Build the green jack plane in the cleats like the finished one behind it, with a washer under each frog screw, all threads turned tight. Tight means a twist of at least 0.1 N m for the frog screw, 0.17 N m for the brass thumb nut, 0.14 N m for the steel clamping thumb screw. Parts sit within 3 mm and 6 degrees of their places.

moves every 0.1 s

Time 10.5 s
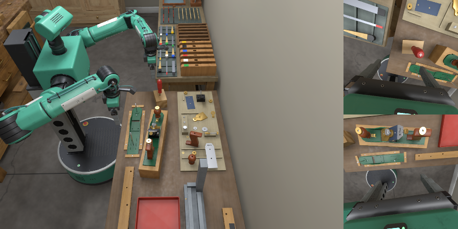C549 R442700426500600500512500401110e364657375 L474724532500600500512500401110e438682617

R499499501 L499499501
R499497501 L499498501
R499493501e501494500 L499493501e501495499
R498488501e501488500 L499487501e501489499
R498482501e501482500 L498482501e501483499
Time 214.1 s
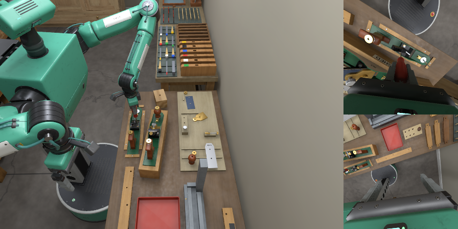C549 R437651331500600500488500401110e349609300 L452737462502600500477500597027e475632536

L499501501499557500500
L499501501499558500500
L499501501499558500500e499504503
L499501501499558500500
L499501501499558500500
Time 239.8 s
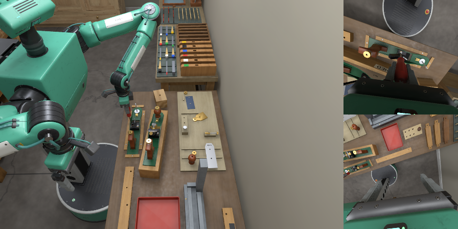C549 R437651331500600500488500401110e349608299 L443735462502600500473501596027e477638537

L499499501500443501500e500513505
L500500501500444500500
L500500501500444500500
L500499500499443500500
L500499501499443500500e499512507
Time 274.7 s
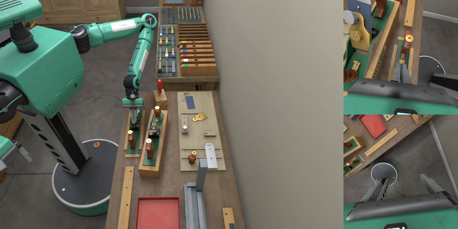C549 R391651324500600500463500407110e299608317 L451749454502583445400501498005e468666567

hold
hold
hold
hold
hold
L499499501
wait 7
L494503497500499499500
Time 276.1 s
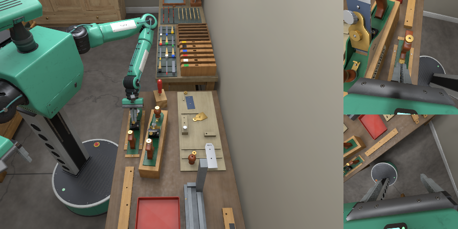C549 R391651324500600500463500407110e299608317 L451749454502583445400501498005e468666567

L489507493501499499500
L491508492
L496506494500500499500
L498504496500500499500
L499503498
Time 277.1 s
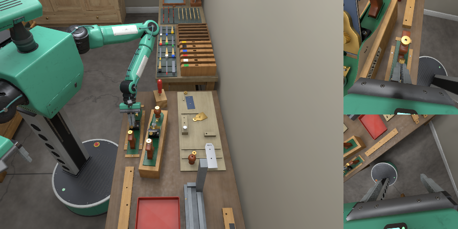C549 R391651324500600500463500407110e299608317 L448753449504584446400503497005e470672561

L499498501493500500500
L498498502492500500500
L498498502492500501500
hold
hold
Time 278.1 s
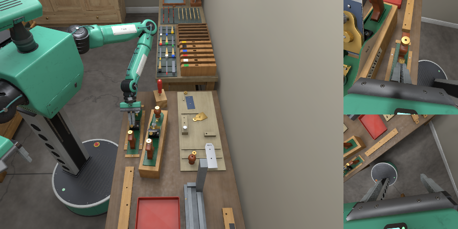C549 R391651324500600500463500407110e299608317 L448753450504579439400503497005e467674566

L498497504506500501500
L498496505506500501500
L498496504
hold
L500499501501500500500
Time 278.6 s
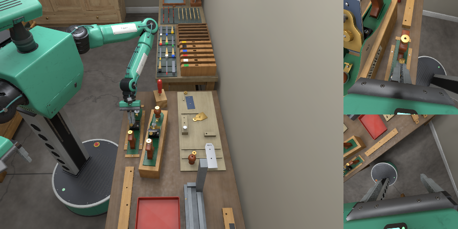C549 R391651324501600500463500407110e299608317 L448751451503584445400502497005e469671564

hold
hold
hold
hold
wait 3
L500502499499498496500
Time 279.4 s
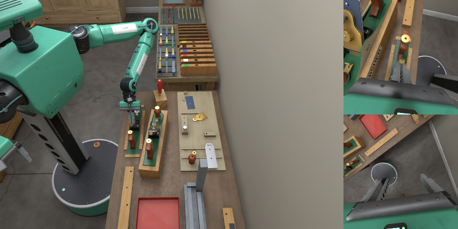C549 R391651324500600500463500407110e299608317 L448751451503584446400502497005e469670564

L500503498499496492500
L499503497499496493500
L500502498
L500501498499499499500
L499500499e502499497
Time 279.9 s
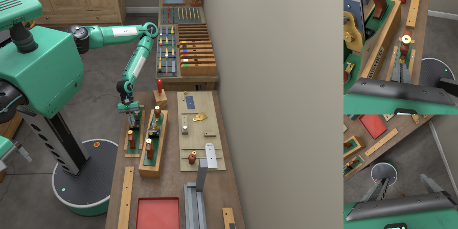C549 R391651324500600500463500407110e299608317 L448753450513583445401511492005e469677563

L499500500
hold
L499500500
hold
hold
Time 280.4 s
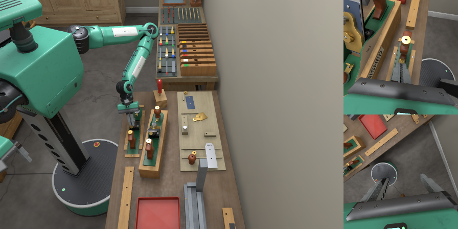C549 R391651324500600500463500407110e299608317 L448753449513582445401511492005e469676562

L499499500
hold
L499499500
L499499500497500500500
L500499501493500500500
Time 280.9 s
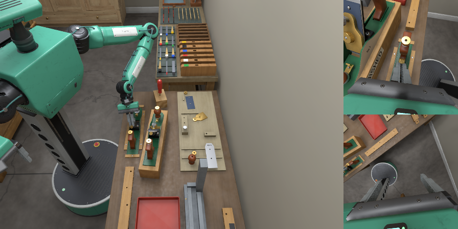C549 R391651324500600500463500407110e299608317 L448753449514581443401511492005e469677562

L500498502491500500500
L499498502492500500500
L499499502495500500500
hold
L499500500
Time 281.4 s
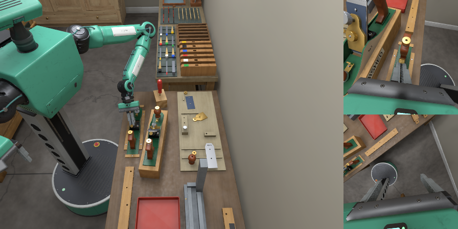C549 R391651324500600500463500407110e299608317 L448753450513575436401510491005e464678569

hold
hold
L499499500501500500500
L499499501503500500500
L499499502505500500500
L499498502505500500500
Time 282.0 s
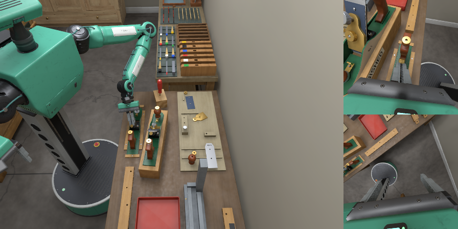C549 R391651324500600500463500407110e299608317 L448753450514578439401510491005e466677567

L499497504506500500500
L499496506506500500500
L499496504
L499498501501500500500
hold
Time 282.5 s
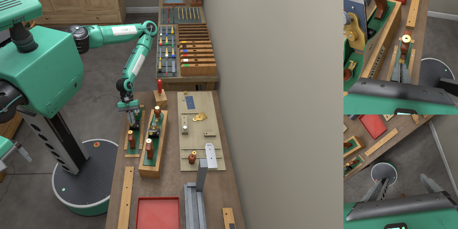C549 R391651324500600500463500407110e299608317 L448751452513582445401511492005e468675565

hold
hold
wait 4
L499501500499498496500
L500503498498496493500
L500502497497496494500
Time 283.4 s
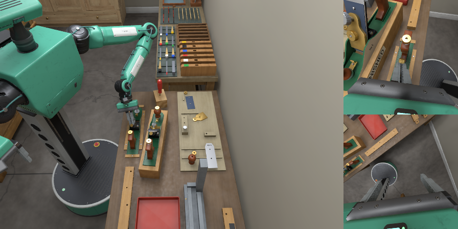C549 R391651324500600500463500407110e299608317 L448752451519581444402516489005e467678564

L500502498498498497500
L499501499499499498500
L499500499
L499500499
hold
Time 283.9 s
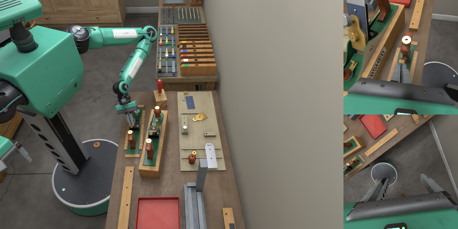C549 R391651324500600500463500407110e299608317 L448753450523579443403519487005e467681563

hold
L499499500
hold
L499500500
L499500500
hold
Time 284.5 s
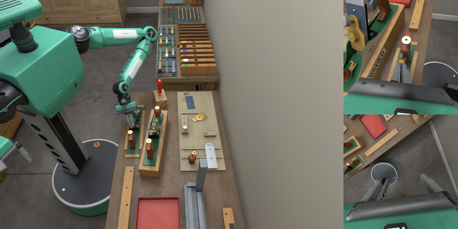C549 R391651324500600500463500407110e299608317 L448753449523579444403519487005e467682563

L499499500497500500500
L499498501493500500500
L499498502491500500500
L499498503492500500500
hold
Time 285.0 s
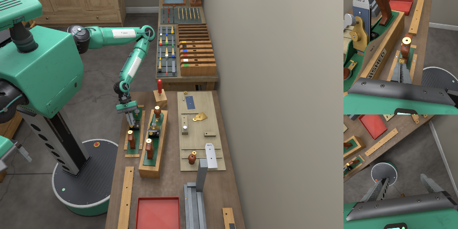C549 R391651324500600500463500407110e299608317 L448753450523572435403518485005e463683569

hold
hold
L499499500497500500500
L499500501495500500500
L499500501494500500500
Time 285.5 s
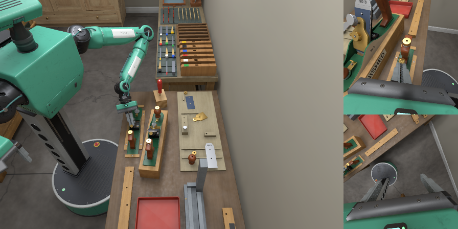C549 R391651324500600500463500407110e299608317 L448753450523569431403517484005e461684571

L499500501495500500500
L499500501
L499500501499500501500
hold
hold
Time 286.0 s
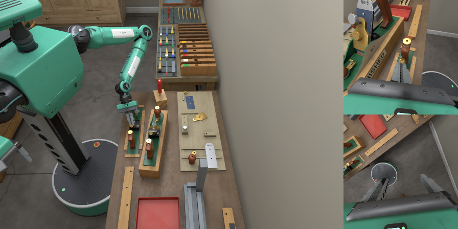C549 R391651324500600500463500407110e299608317 L448753450523566429403516484005e458685573

L499500501500500500510
hold
hold
hold
L499498502
L498491508
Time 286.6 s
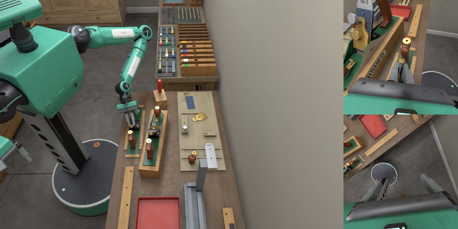C549 R391651324500600500463500407110e299608317 L448753450523566429403516484015e458685573

L500483513501500500500
L515474509505500501500
L531468502509500502500
L542470496511500503500e523454486
L546476494511500504540
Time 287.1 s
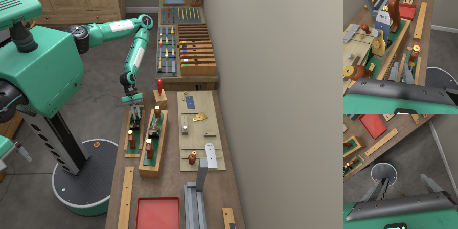C549 R391651324500600500463500407110e299608317 L459740453521575437402515485015e463668574

L549484494512500504540
L551492495513501504539
L554497494513501504500
L555500494513500504500e520474465
L556502494514500504500
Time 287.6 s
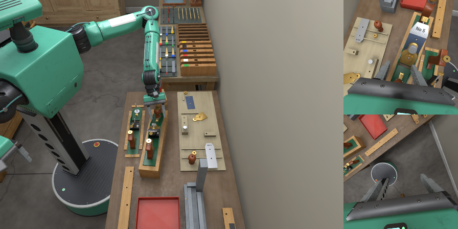C549 R391651324500600500463500407110e299608317 L489736449514589456401510489059e474651558

L555501494513500504500
L555501495513500504500
L554502495513500504500
L552507495513500504500e515504452
L548515495512500503500e513510451
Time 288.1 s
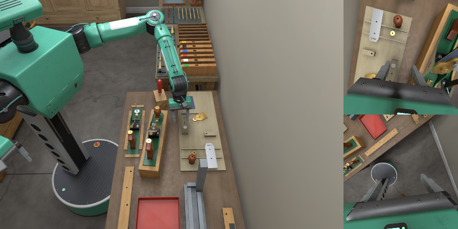C549 R391651324500600500463500407110e299608317 L519738446506598479400504492059e482648537

L544526496511500503500e511519449
L538536498511500503500
L531536498509500502500
L525533499507500501500
L517524501505500500500
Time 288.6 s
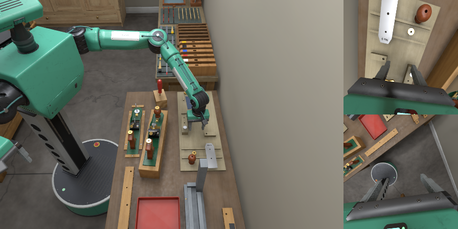C549 R392651324500600500463500407110e298608317 L539754443500600497400500493059e485661512

L510516501504499500500
L505508502
hold
hold
hold
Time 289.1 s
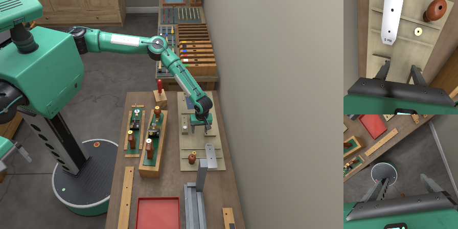C549 R391651324501600500463500407110e298609317 L542758443500600500400500492059e485665507

L499499501
hold
B508496498
B521489494
B533483490
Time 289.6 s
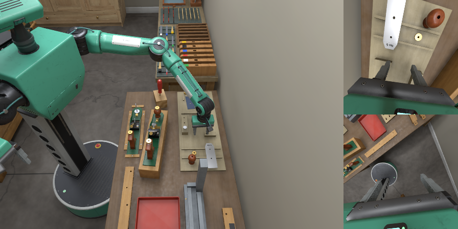C549 R393650320501600500462500408110e300608314 L545757437500600499400500493059e488666502

B539480488
B539480488
B531484490
B517491494
hold
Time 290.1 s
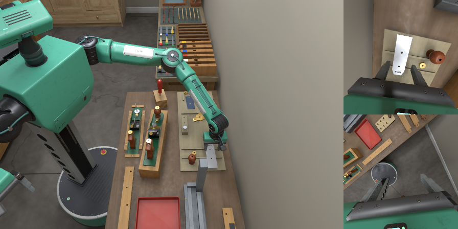C549 R401652303500600501459501409110e307609301 L556759415500600501400500496059e502665483

hold
hold
hold
hold
hold
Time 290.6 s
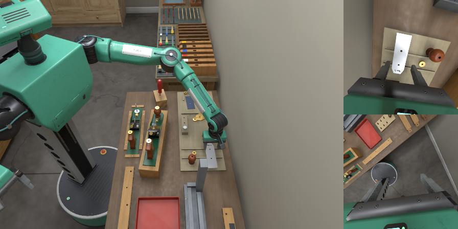C549 R400652304500600500459500409110e307608301 L556758416500600500400500496059e502666482

hold
hold
hold
hold
L501511500
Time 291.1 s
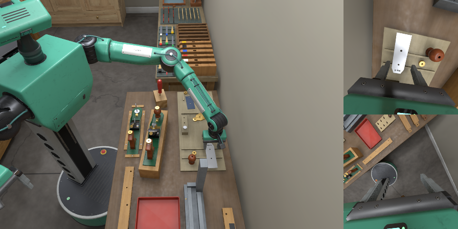C549 R400651304500600500459500409110e307609301 L556758416500600500400500496059e502665482

L502521500
L501521500
L500515501
L499508502
hold
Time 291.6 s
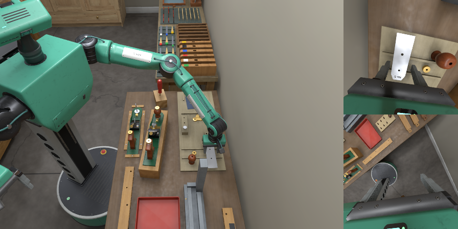C549 R400651304501600500459500409110e307609301 L556767416500600500400500496059e501672479

hold
hold
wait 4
L500508501
L500516501499501500500
L500515501
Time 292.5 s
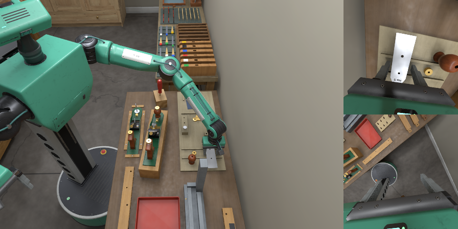C549 R400651304501600500459500409110e307609301 L557772416500600500400500497059e500675478

L500507502
L499503502
L499500501
hold
hold
L499499501500500500483
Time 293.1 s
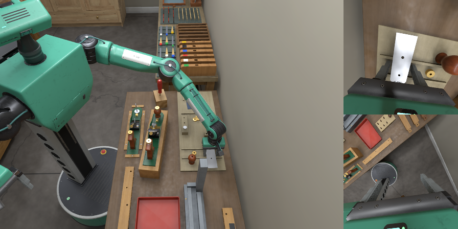C549 R400651304500600500459500409110e307609301 L557773416500600499400500497059e499677477

hold
hold
hold
L499497502
L498487502500499500492e502490501
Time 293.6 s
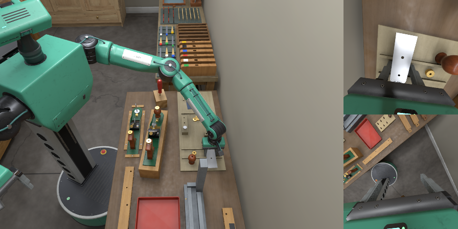C549 R400651304500600500459500409110e307609301 L556773416500600500400500497050e499677477

L495475503500496501500e504480508
L481465507498487504500
L465461512497478507500
L457459515496472509500
L455459516496470510500e501471544
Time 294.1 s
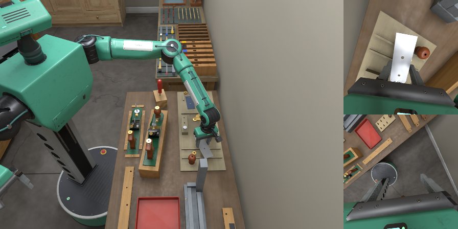C549 R400651304501600500459500409110e307609301 L542754421491599493408489463050e502662494

L454460515496470510500e498472544
L454460514496470510500e494475544
L455461514496470510500e491480544
L455460515496470510500e488479544
L455460514496470510500
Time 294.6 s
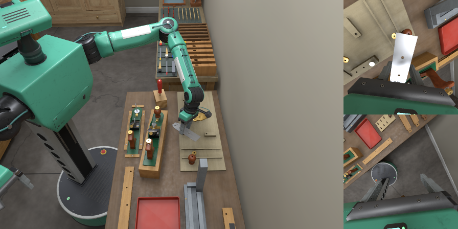C549 R400651304500600500459500409110e307609301 L517733428482596478445472422050e498648519

L456459514497470510500
L455460514497470511500
L455463515497471513500e480489538
L451475518498470516500e479495536
L447488521500469520500e478502536
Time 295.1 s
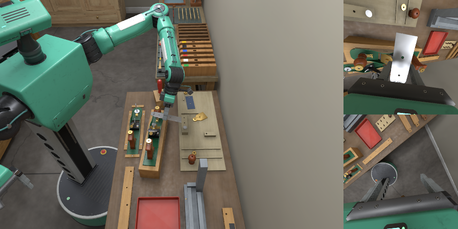C549 R400651304500600500459500409110e307608301 L492717436477590462503462408050e488641542

L445495523501469522500e476508537
L445497524501470522500e472511539
L445499524501470522500
L448501523501470522500e463524542
L457512523501473521500
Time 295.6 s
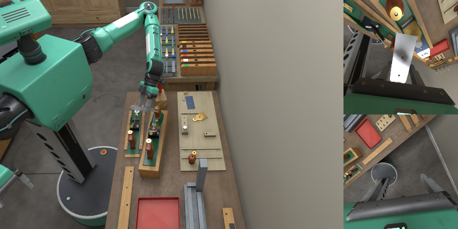C549 R400651304500600500459500409110e307608301 L464717449467579447565478427050e471648564

L468524522501477519500
L480531518502482516500
Re500499500 L488533515502487512500e485516511
L494527511501491508500e489513507
L496517508501495505500
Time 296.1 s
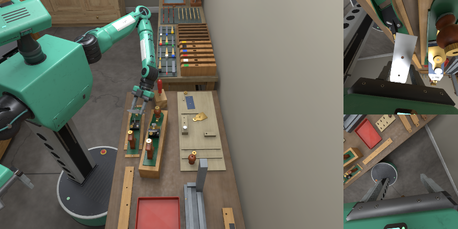C549 R400651304500600500459500409110e307608301 L456733457465572440585498448050e459658574

L497506504500498502500
hold
L500499500500500500500
L500499500
B500500501
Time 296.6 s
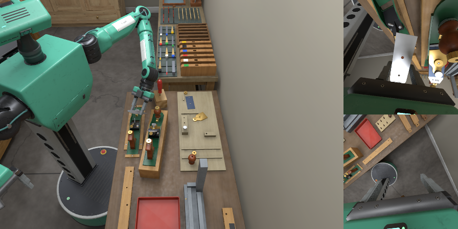C549 R400651304500600500459500409110e307608301 L455734457464571440586499448050e459658574

B501497507
B502492520
B503487534
B504482547
B505478557
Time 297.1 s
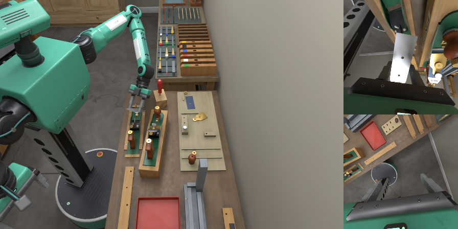C549 R415651304500600500470500405110e320608291 L452734462472571436591499459050e445658578

B506475566
B507473570
B508472575
B507473572
B506474569
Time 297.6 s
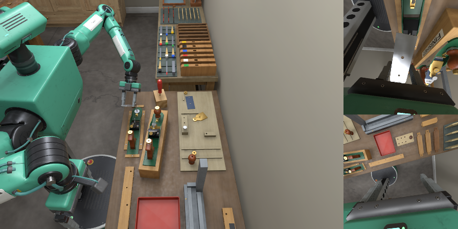C549 R448651308500600500496500400110e360608271 L442734470490571431599499484050e404658580

B506476562
B505480554
B504485541
B502490528
B501494514
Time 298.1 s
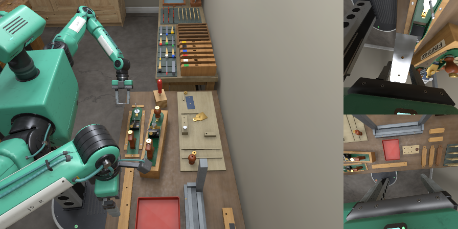C549 R467651315500600500512500401110e389608264 L435734474501571430600499501050e377658576

hold
hold
hold
hold
hold
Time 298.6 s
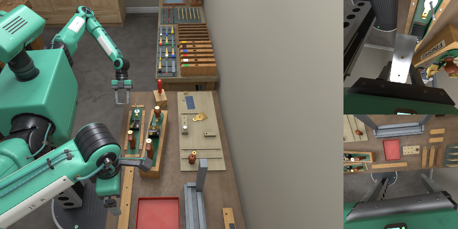C549 R467651315500600500512500401110e390608264 L434734474501571430600499501050e376658576

L499499500
hold
hold
L498509501
L498520502
L498532503500499500500
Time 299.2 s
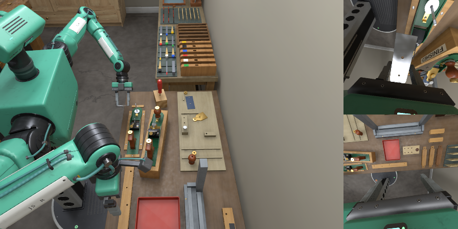C549 R467651315500600500512500401110e390608263 L434740475501571430600499501050e378659576

L497540504
L497538503
L497530502
L498520498
L498511495
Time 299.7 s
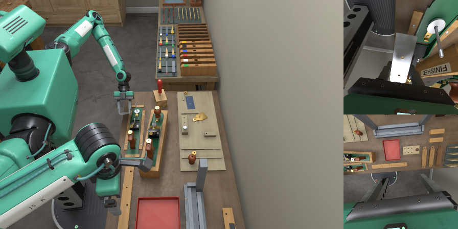C549 R467651315500600500512500401110e390608263 L433757475502571430600499501050e386664574

L499504496
hold
hold
hold
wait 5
L511498495
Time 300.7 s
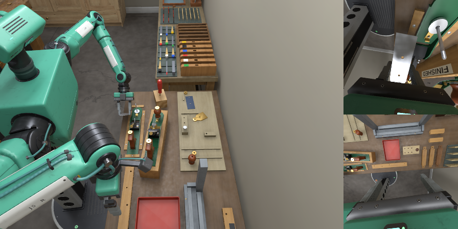C549 R467651315500600500512500401110e390608263 L434757474502572430600499501050e388665574

L523497491
L530496489500500501500
L530496488
L520499490
L507502493
